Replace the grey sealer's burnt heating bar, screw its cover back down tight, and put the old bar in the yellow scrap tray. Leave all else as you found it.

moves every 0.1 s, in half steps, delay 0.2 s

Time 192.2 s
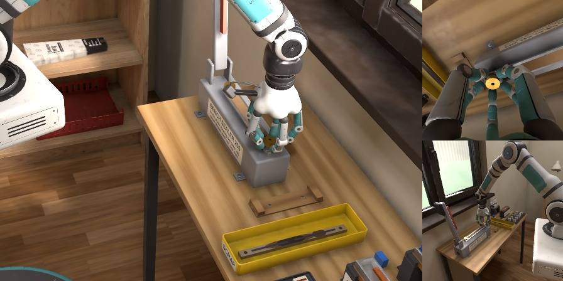C540 R548740539500600500569500572034t500475646i523492646m514520646r485520647l476492646e474608525

R498498498500396500500
R498498498500394500500
R498498500500394500500
R498498500500396500500
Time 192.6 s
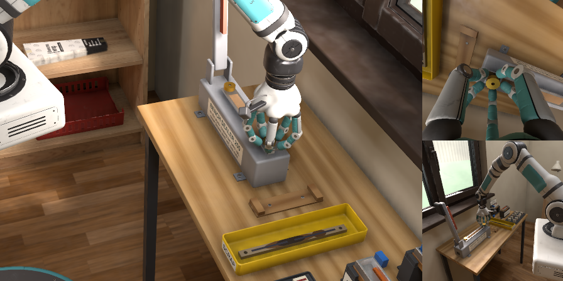C540 R548740539500600500496500600034t500475646i523492646m514520646r485520647l476492646e474608525

R498498498500396500500
R498498498500396500500
R498498498500396500500m500499500r501498499
R500498500500394500500t500504500i496501500m498496500r503496499l504502500
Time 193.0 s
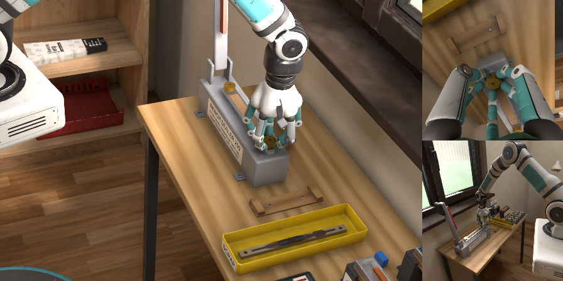C540 R548740539500600500426500568034t500475646i523492646m514520646r485520647l476492646e474608525

R500498500502398500500
R498498498502430500500t500504500m497496500r503497500
Rt500504500i496501500m499500500r502497500l504501500
Rt500504500i496501500m500501500r502497500l504501500
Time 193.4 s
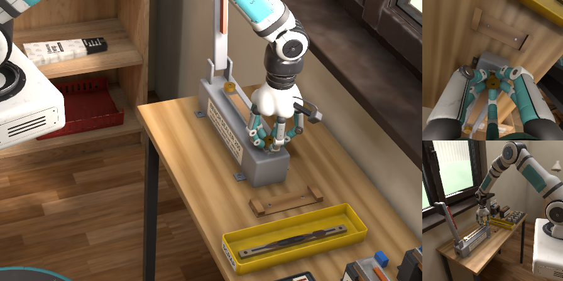C540 R548740539500600500400500505026t500479646i520493646m513517647r488517646l479493646e474608525

Rt500501499i498501498m498497498r502498498l503501498
R498498500500502500500t500506496i490503494m492489494r507491494l511504494
R498498500500536500500t500512492i482506488m488483488r512484488l519506488
R500496498500578500500t500513493i481506489m488484489
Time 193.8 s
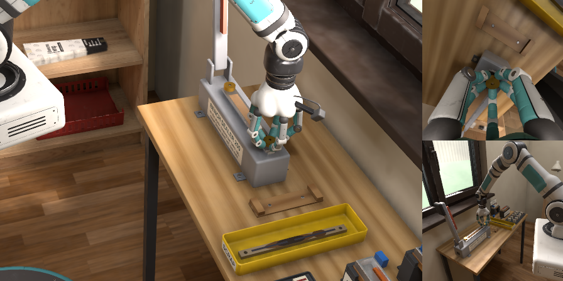C540 R548740539500600500400500507022t500481645i518494645m512515646r489515646l481494646e474608525

R500496498500600500500t500509495i486505492m490489492r508488492l514505492
R500496498500604498500t500510495i485505491m488488491r509486491l516505491
R500496500498604500500t500512493i482506489m487485489r511484489l518506489
R500496500500604500500t500513493i481506489m486484488r511483488l520506488
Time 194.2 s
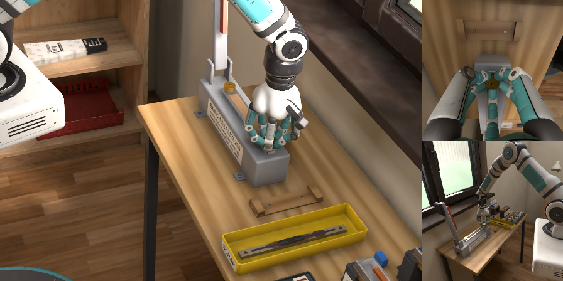C540 R548740539500600500425500566021t500482645i518494645m512515645r489515645l482494646e474608525

R500496498500606500500
R500496498500606500500l519506488
R500496500500604500500
R500496498500604500500
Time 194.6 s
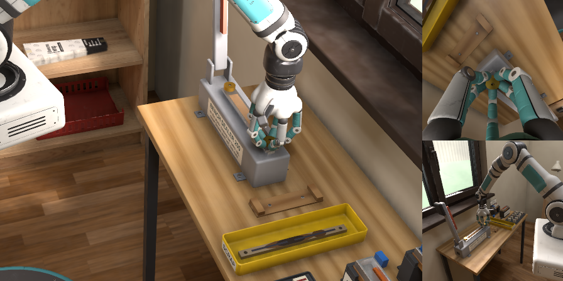C540 R548740539500600500494500600021t500482645i518494645m512514645r489515645l482494645e474608525

R500496498500606500500
R500496498500606500500
R500496498500604500500
R500496498500604500500
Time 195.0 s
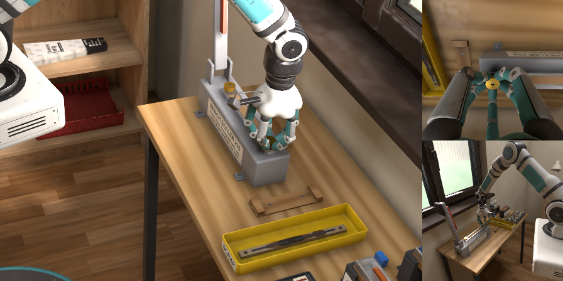C540 R548740539500600500567500574021t500482645i518494645m512514645r489515645l482494645e474608525

R500496498500606500500
R500496498500606500500i481505488m485485488l519507489
R500496498500606500500
R500496498500604500500
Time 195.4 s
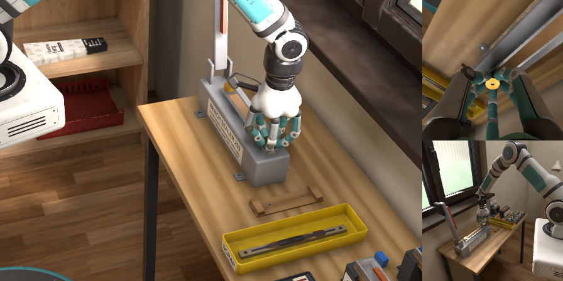C540 R548740539500600500600500504021t500482645i518494645m512514645r489515645l482493645e474608525

R500496498500604500500
R498496498500606500500
R498496498500606500500
R498496498500604500500
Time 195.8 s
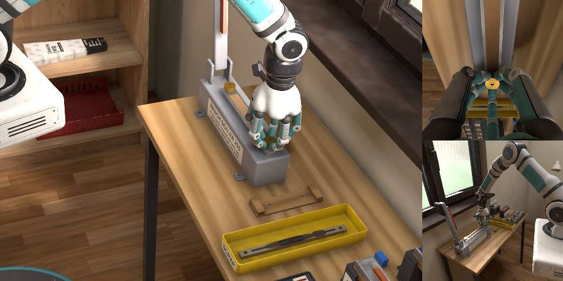C540 R548740539500600500573500431020t500482645i517494645m511514645r489514645l482493646e474608525

R500496498500604500500
R500496498500606500500
R498496498500606500500
R498496498500604500500
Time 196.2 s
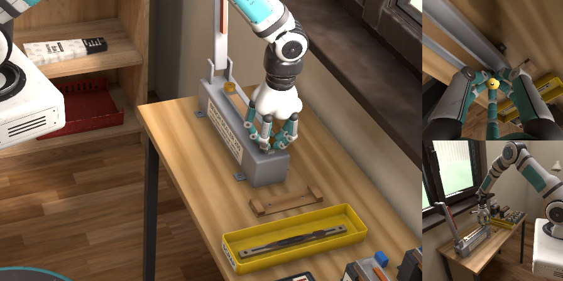C540 R548740539500600500502500400020t500482645i517494645m511514645r489514645l482493646e474609525

R498496500500604500500
R498496500498606500500t500507496i490502495m492493495r506492495l510504494
R498496500498606500500t500499500i499500500m500499500r500499500l501500500
R500496498500584498500i501500500m500501500r499500500l499500500
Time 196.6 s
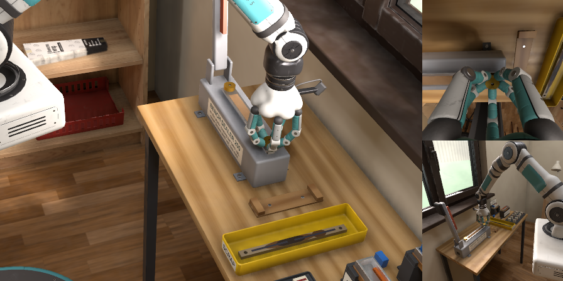C540 R548740539500600500430500429021t500482645i517494645m511515645r489515645l482493646e474609525

R500496498500542498500t500499500r500500499
R498498500500492500500i501500499m500500499r500500499l500500499
R498498500500440500500t500499499m500501499r500500499l500499499
R498498500500406500500t500498500i502499500m501502500r499501500l498499500
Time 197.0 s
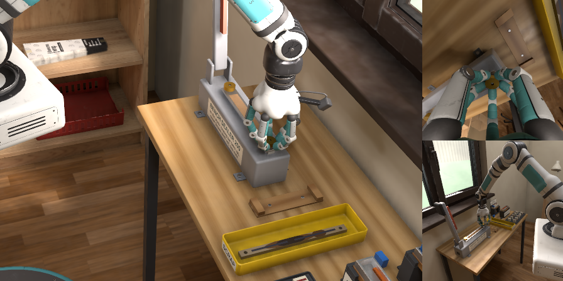C540 R548740539500600500410500456025t500480646i519494645m512516646r488516646l480493646e474608525

R498498498500396500500i502499500m501501500l498499500
R500498498500396500500i501499500r500501499l499500500
R500498498500396500500
R498498498500394500500t500499500i501500500m501502500r499502500l499500500
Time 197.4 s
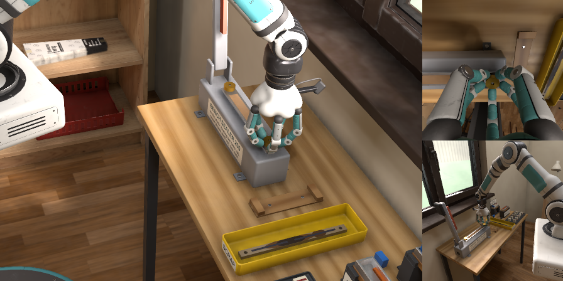C540 R548740539500600500464500407028t500478646i521493645m513517646r487517646l478492646e474608525

R498498498500394500500t500498501i502500501m501502501
R498498500500396500500m501502501r499502502
R498498500500396500500t500498501l499500501
R498498500500396500500
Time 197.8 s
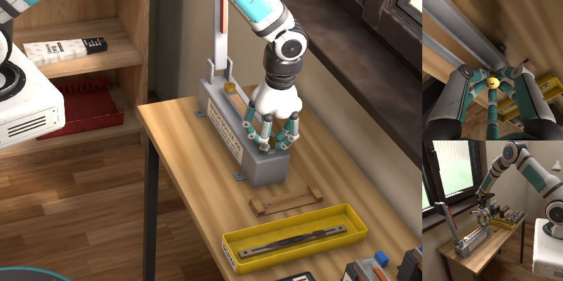C540 R548740539500600500542500409031t500476646i522493646m514519646r486519646l477492646e474608525

R500498498500396500500m500501500
R500498498500394500500
R498498498500394500500
R498498500500396500500i501499501
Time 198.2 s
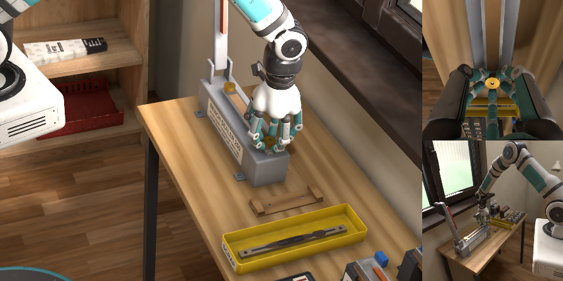C540 R548740539500600500594500466033t500475647i523493646m514520647r485520647l476492647e474608525

R498498500500396500500
R498498500500396500500
R498498498500396500500
R500498498500394500500
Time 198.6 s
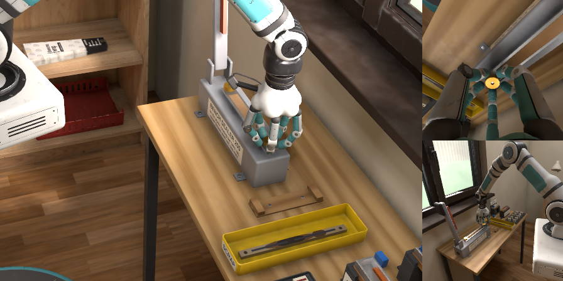C540 R548740540500600500590500543033t500475647i524492647m514520647r485520647l476492647e474608525

R500498498500394500500
R498498500500396500500
R498498500500396500500
R498498498500394500500
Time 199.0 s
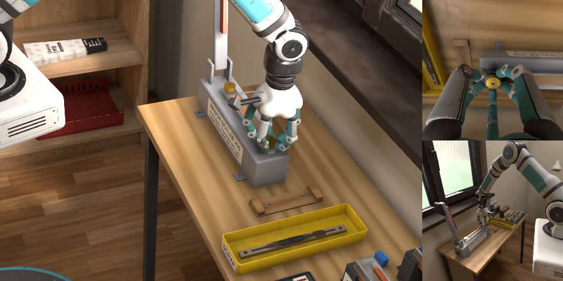C540 R548740539500600500532500595033t500475647i524492647m514520647r485520647l476492647e474608525

R498498498500394500500
R498498498500396498500
R498498500500396498500t500503500i497501500m499498500r502498500l503501500
R498498500500396500500t500505500i494502500m497496500r503495500l505502500
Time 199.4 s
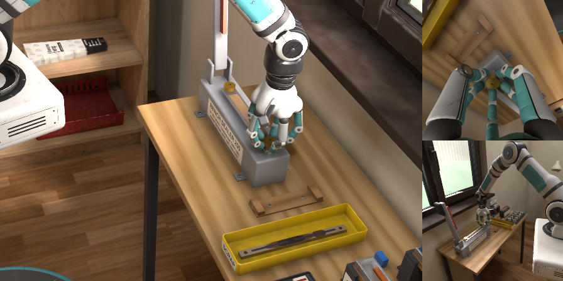C540 R548740539500600500454500589033t500475647i524492647m514520647r485520647l476492647e474608525

R500498500500406500500t500505500r503495500l505502500
R500498498500444500500t500505500i495502500m497496500r503495500l505502500
R498498498500480500500t500503498i495502497m497496497r504496497l505502497
Rt500508495i487504492m493488492r509489492l513504492
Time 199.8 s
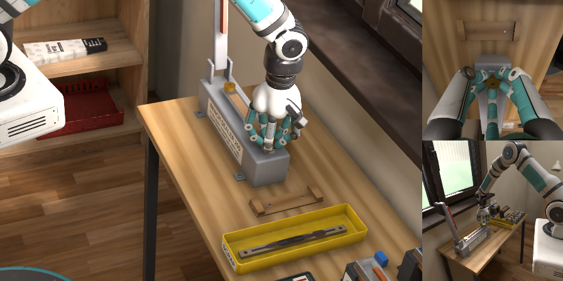C540 R548739539500600500410500545025t500480647i519494648m512518647r487516648l481494647e474608525

Rt500510494i484505490m491486491r511487490l515505491
R500496498500512500500m492487492r510488491l514506492
R500496498500550500500
R498496498500586498500
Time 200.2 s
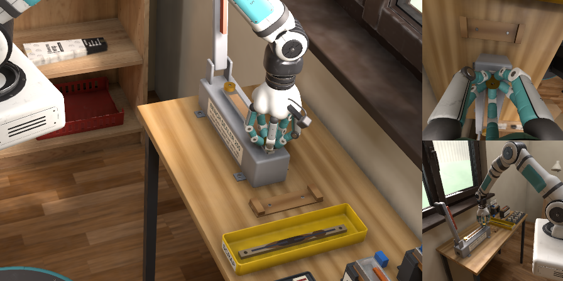C540 R548740540500600500411500546022t500481646i518494646m511516646r489515646l483494646e474609525

R498496498500602498500t500511494i483505490m491486491r510486490l515505491
R498496498500604500500t500513493i480507488m489483489r511483488l518506489
R498496498500606500500t500514492i479507487m489482488r512483487l519507488
R498496498500606500500
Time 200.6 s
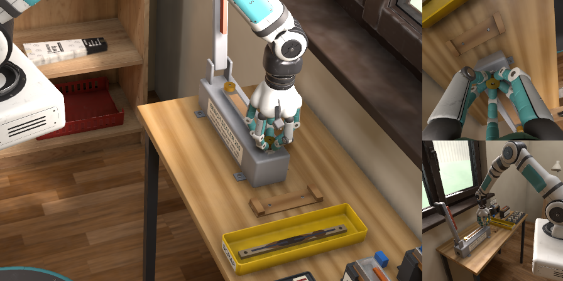C540 R548740539500600500472500596021t500481646i517494646m511516646r489515646l483494646e474608525

R498496498500604500500
R498496498500604500500
R498496500500606500500
R498496500500606500500
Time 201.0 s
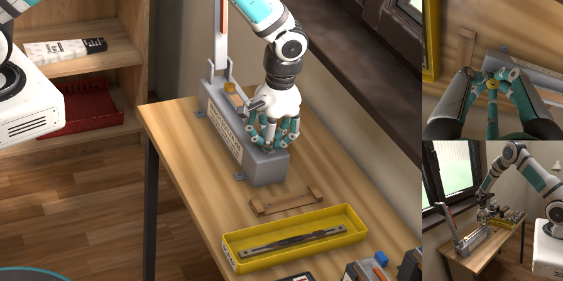C540 R548740539500600500540500592021t500482645i518494646m511516646r490515646l483494646e474608525

R498496500500604500500
R498496500500604500500r511483488
R500496500500606498500
R500496500500606498500
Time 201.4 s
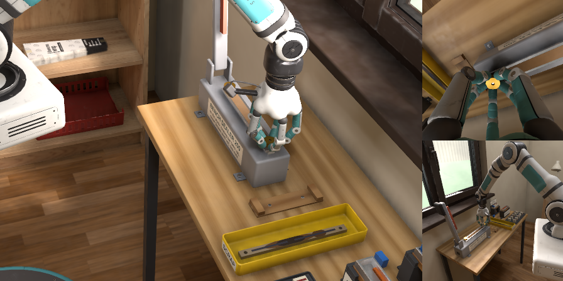C540 R548740539499600500594501535021t500482646i517494646m511516646r490515646l483494646e474609525

R500496500500604500500
R500496500502604500500
R500496500500606498500
R500494500500606500500
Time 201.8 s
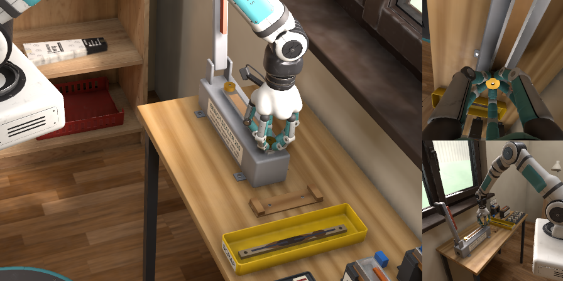C540 R548740539500600500591500458021t500481646i517494646m511516646r489515646l483494646e474609525

R500496500500604500500
R500496500500604498500i480508487m490482488r510482488
R500496498500606498500
R500496498500606500500
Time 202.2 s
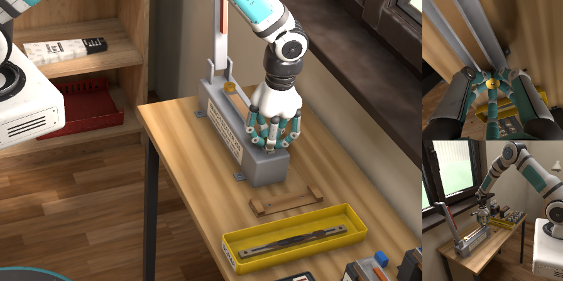C540 R548740539500600500533500406021t500482646i517494646m511516646r489515646l483494646e474608525

R500494498500604500500
R500496498500604500500
R500496498500606500500t500511494i483506490m492485491r509486491l515506491
R500494498500606500500t500504498i493502497m497494497r503494497l506502497
